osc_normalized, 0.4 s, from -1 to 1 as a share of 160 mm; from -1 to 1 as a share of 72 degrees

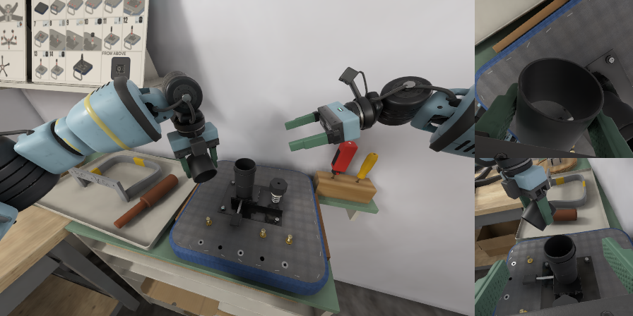R 537 -136 310, 15 90 -41, 99 -16 0, 100. L 537 100 205, 7 -5 -100, 47 -88 8, 66. Base. Head 0 35. Camera 185 0 486, 82 0 -57, 0 -100 0

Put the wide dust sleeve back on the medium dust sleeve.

[-0.001, 0.002, 0.000, 0.000, 0.000, 0.000, -0.82, 0.021, -0.109, 0.139, 0.027, -0.187, -0.362, -0.03, 0.000, 0.000, 0.000, 0.000, 0.000]
